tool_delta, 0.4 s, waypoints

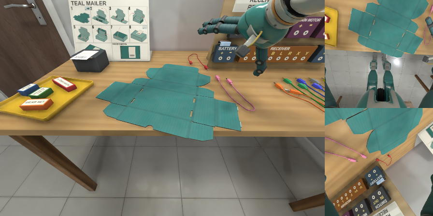R 194 117 376, -8 67 73, -79 -49 37, 126, tips 0 -101 126, 12 101 130, -12 101 130. L -48 -64 301, 1 100 0, 100 -1 0, 126, tips 0 101 126, 12 -102 129, -12 -102 129. Base. Head 0 42. Camera 266, 0 67 74, 100 0 0

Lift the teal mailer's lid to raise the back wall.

R535519503510507476500t500499499i500501499m500501499 L500500501t500500500i500500500m500500500 B500500500
